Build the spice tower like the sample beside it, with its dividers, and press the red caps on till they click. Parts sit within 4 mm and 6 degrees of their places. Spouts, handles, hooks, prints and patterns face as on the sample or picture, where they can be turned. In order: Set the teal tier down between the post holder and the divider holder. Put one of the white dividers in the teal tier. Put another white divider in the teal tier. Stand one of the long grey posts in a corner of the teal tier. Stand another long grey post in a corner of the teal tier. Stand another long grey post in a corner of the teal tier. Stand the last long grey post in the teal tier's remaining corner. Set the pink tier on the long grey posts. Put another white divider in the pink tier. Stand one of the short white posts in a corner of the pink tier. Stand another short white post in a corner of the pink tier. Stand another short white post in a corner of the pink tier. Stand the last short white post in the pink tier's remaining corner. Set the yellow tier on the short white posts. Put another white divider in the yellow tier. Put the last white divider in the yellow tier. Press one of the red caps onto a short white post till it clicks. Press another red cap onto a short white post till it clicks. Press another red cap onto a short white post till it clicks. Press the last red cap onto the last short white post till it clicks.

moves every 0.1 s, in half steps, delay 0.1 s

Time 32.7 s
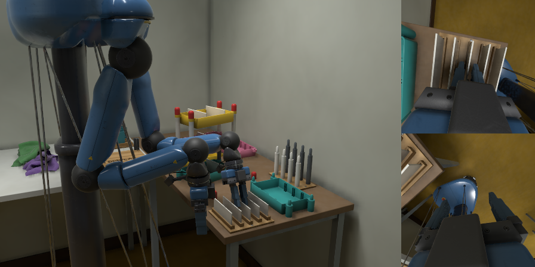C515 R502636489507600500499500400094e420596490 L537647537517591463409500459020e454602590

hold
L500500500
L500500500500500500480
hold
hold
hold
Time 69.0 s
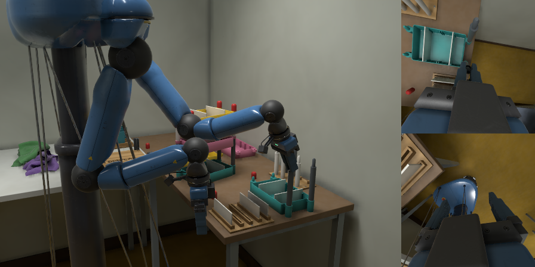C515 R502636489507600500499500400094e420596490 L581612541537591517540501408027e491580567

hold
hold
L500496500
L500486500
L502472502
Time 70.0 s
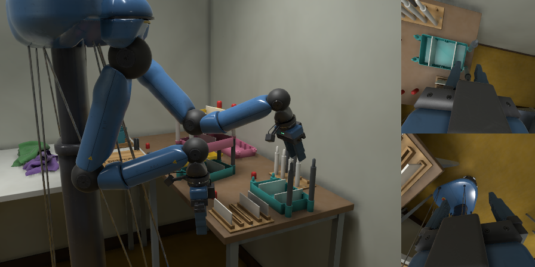C515 R502636489507600500499500400094e420596490 L590603550537591520547500412034e499574569

L542496594500482500500
L532498598500484500500
L528496600500484498500
L526498601500482498500
L526500601502482500500
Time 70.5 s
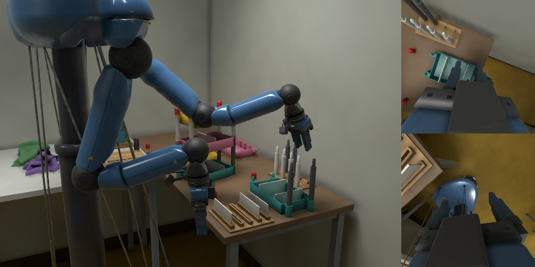C515 R502636489507600500499500400094e420596490 L600602577534591526561500421034e506571580

L526500601502482500500
L524502601502482498500
L521506603502482498500
L515508603502482498500
L511512604504484496500
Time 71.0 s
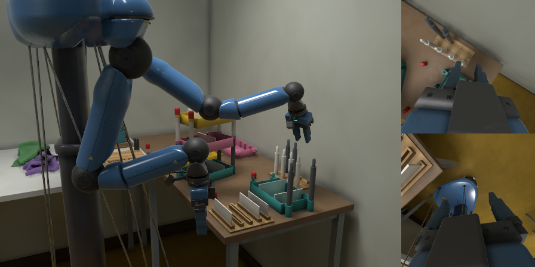C515 R502636489507600500499500400094e420596490 L607604606529590533574501433034e511566592

L506516602506484496500
L502520596506484496500
L499520586506484496500
L498516564506488496500
L498510538504494498500
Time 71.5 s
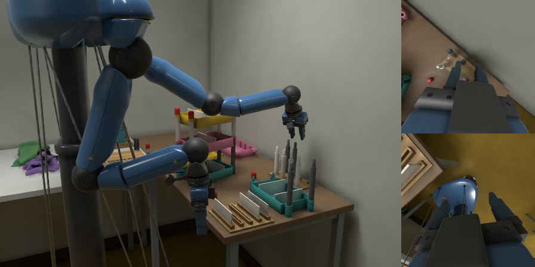C515 R502636489507600500499500400094e420596490 L608609632527587542583500444034e512565601

L497504516
L498500504
hold
hold
L500510500
L500524500500498498500
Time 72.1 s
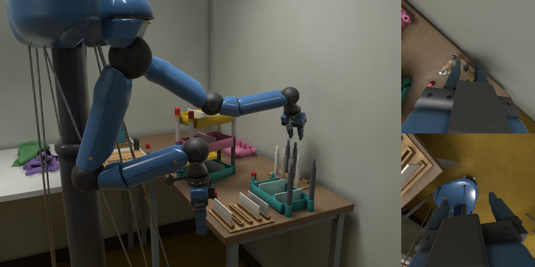C515 R502636489507600500499500400094e420596490 L608611633527587542583501444034e512565602

L500536502
L500542500
L500536500
L500526500
L500512500
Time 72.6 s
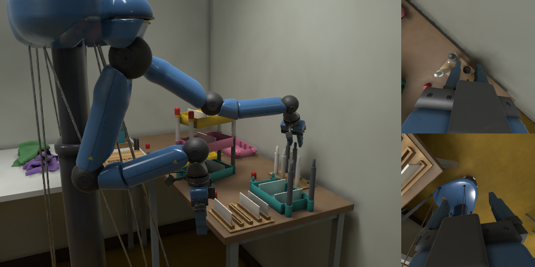C515 R502636489507600500499500400094e420596490 L608620633528586542584500445034e512565602

hold
hold
L498500500500500500466
hold
hold
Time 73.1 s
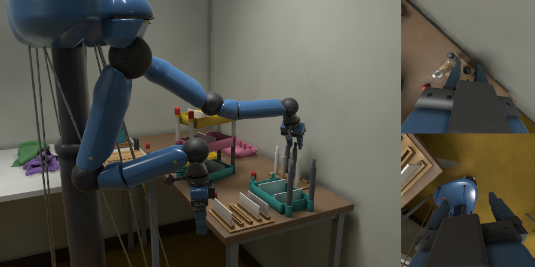C515 R502636489507600500499500400094e420596490 L608621633528586542584500445034e512565602

hold
hold
hold
hold
hold
L500492500
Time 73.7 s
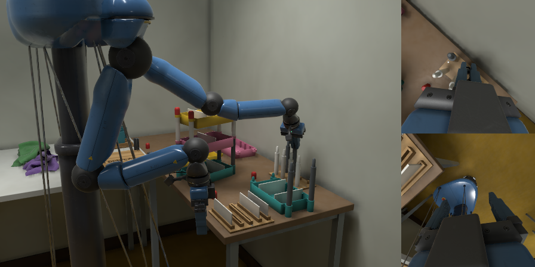C515 R502636489507600500499500400094e420596490 L608621633528586542584500445010e512565602

L500478500
L502462494
L505450482
L511454459500502500500
L520472431500504500500
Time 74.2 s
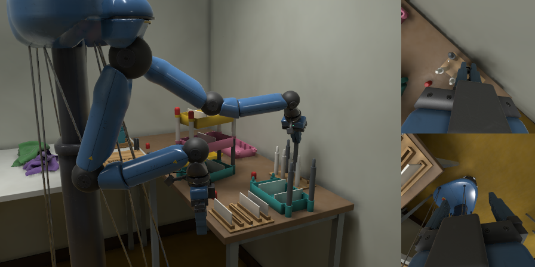C515 R502636489507600500499500400094e420596490 L609611629528586542583500445010e513564600

L524482410502506500500
L526486400502508500500
L516484399500508498500
L496482402502506498500
L471484416502508498500
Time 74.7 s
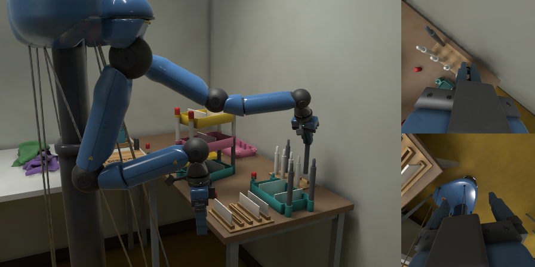C515 R502636489507600500499500400094e420596490 L613607602531585541580500439010e515560587

L442484438502508498500
L419486457502506498500
L404488474502506500500
L397490488502506500500
L396492499500506502500
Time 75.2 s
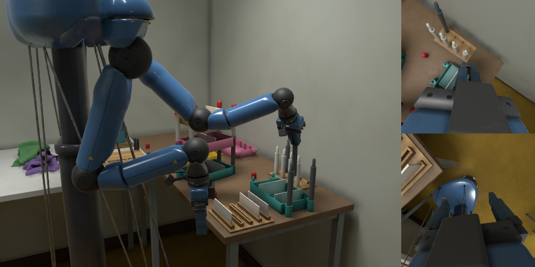C515 R502636489507600500499500400094e420596490 L591603590536584540575499434010e496581583

L396492509498506504500
L395494517498506504500
L399496522498504504500
L407498526498504504500
L425502523498504504500
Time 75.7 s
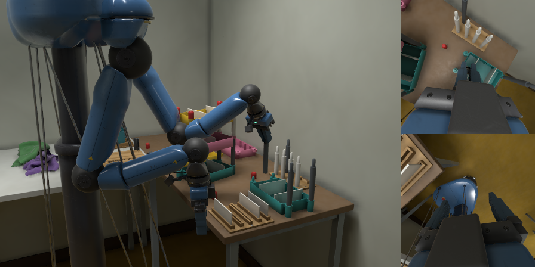C515 R502636489507600500499500400094e420596490 L563601594536586536571500430010e476594588

L455510515498502502500
L480514507
L494510504
L498504502
hold
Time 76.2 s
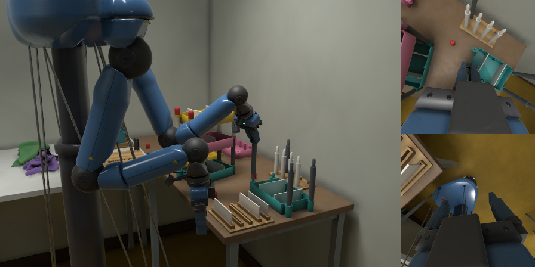C515 R502636489507600500499500400094e420596490 L557603597536586535570500429010e470597590

hold
L500506500
L500514498502500500500
L498518498
L498518500
L500522500
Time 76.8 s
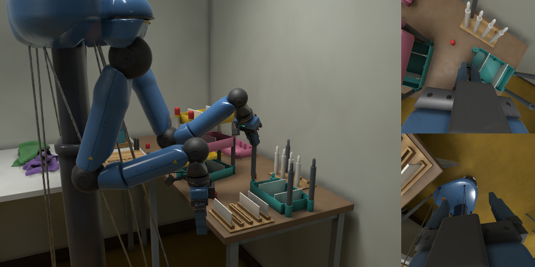C515 R502636489507600500499500400094e420596490 L556607596536586536570500429010e468598590

L500524500
L498528500500502500500
L500536500
L500538502
L502534502
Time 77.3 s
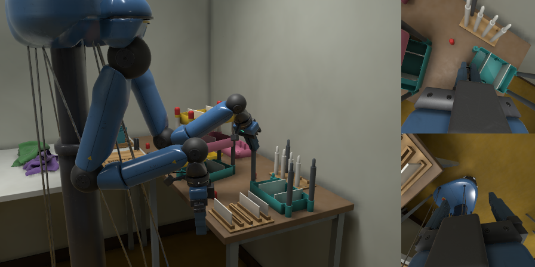C515 R501636489507600500499500400094e420596490 L556612596537585536570500428011e465599590

L500532502
L500530502
L502518502498500504500
L502506502
L502502502
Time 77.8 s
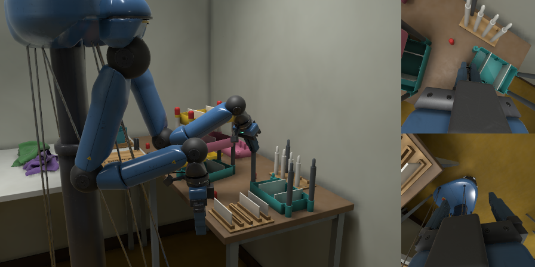C515 R501636489507600500499500400094e420596490 L556612596538585537570500429010e466599590

hold
L498502500
hold
L498502500500500500524
hold
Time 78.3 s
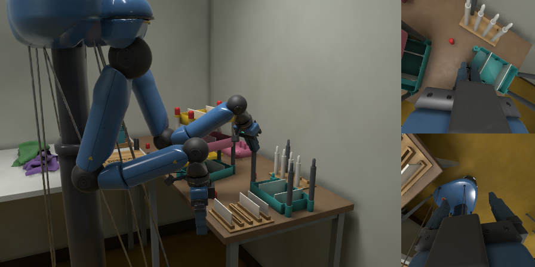C515 R502636489507600500499500400094e420596490 L556612596537586536570500429010e466599590

hold
hold
hold
hold
R500498500 L500496500
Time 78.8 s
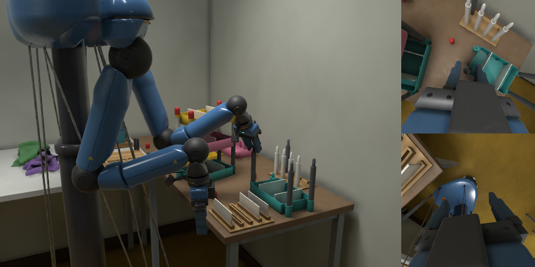C515 R502636489507600500499500400094e420596490 L556612596537586536570500429034e466599590

R508492505500498498500 L500484500
R521484513500496494500 L504470500
R540468526501492488500 L516454497
R554454537503490482500 L534444492502498500500
R563446542503488480500 L561444486502496498500
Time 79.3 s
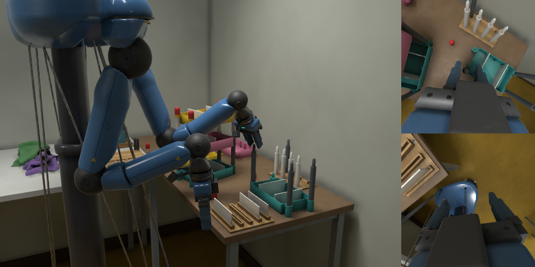C515 R508631493514599501503500400094e426598487 L559604596537586536570500429034e473596588

R567442546503486480460 L583448481504496498500
R569440548503486478460 L591450478504496498500
R567438548503488478460 L591450478504496496500
R563436548505488480460 L591448480504496496500
R561434550505486480463 L591448478504496496500
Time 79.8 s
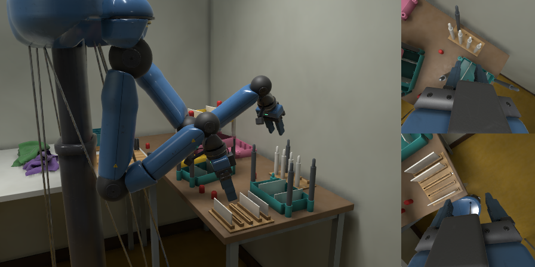C515 R527614506533594506516500401064e445603487 L582590590537583541573501432034e496581582

R561434552505486478500 L589448478504496494500
R559434552505486478500 L589448482
R559434552507486480500 L586448499502496496500
R558434554507488480500 L575448519502494496500
R558436558507488480500 L545456551498494498500
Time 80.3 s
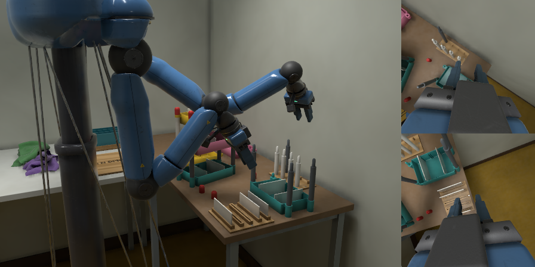C515 R544595520550585515529500404034e464603493 L606575587538581545576501435034e515558578

R556436561507486480500 L515466581496494500500
R552440557509486479500 L488480597494496502500
R545446551509488481500 L470488600494496504500
R532460536505492488500 L464494600494496504500
R519476521503496492500 L464494598494496502500
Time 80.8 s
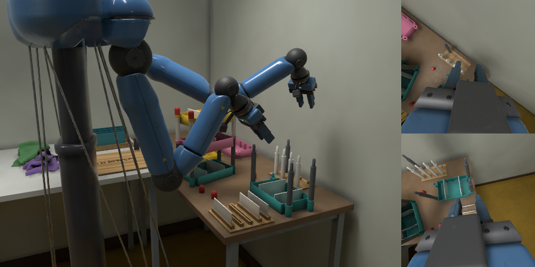C515 R559579535562574527540500408034e479600500 L607568611534584543579500439034e517558592

R509488509 L462494597494494504500
R502496502500498498500 L462492597494494504500
L462492599494496504500
L462494599494496504500
L464494598494494504500
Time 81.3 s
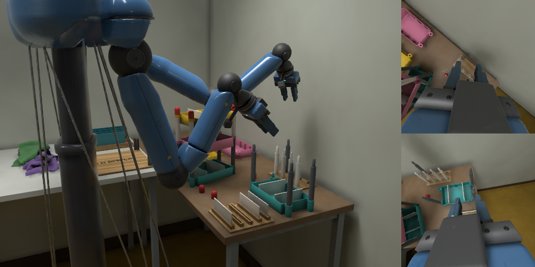C515 R561577537563572529541500409034e480599501 L597566638529587540582499442034e514560608

L462494599494494504500
L462492599494496504500
L464492596494496504500
L464492596494494504500
L462492599496494502500
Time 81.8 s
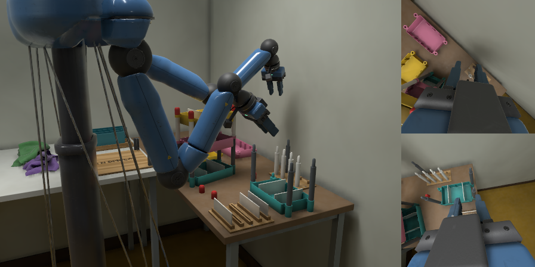C515 R561577537563572529541500409034e480599501 L587565666523591536584499446034e512557625

L462494599496496502500
L464494596494496504500
L460492597494496504500
L458494595494496504500
L450498591496494502500
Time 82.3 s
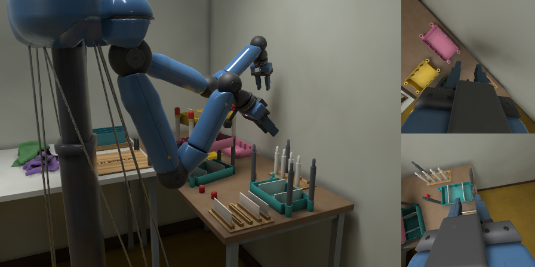C515 R561577537563572529541500409034e480599501 L576563693518593531587500450034e508550641

L447500582498494502500
L465500548
L489498515500500500500
hold
hold
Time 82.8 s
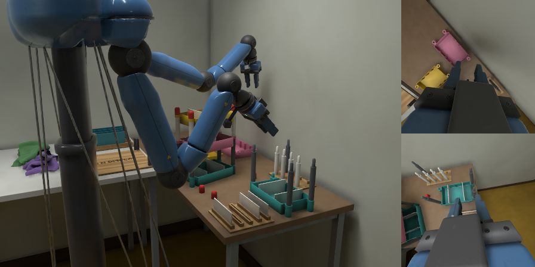C515 R560577537563572529541500409034e480599501 L568563708516594530588500452034e504548648

hold
L466504530498498500500
L432510562498496500500
L414514568498494500500
L410516560
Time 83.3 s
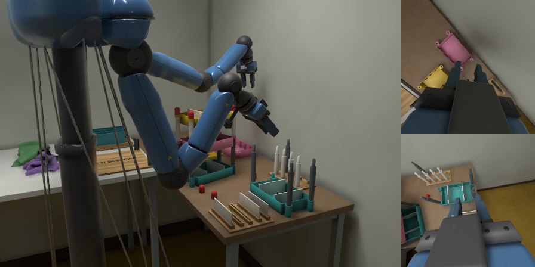C515 R561577537563572529541500409034e480599501 L559565716515594530589500454034e498551653

L409518554500496500500
L409516550502494500500
L409516548
L409518550500496502500
L409518552500494502500
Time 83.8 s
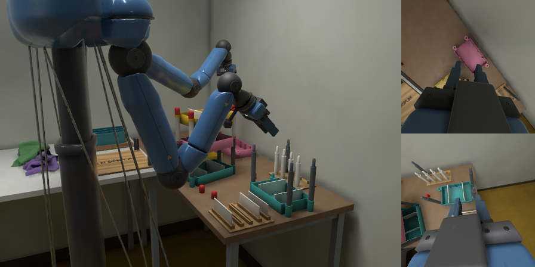C515 R561577537563572529541500409034e480599501 L534570731514594530591500458034e484558660

L409520550500494500500
L409518550502496500500
L409518550502496500500
L413518546500496500500
L421516543500496500500
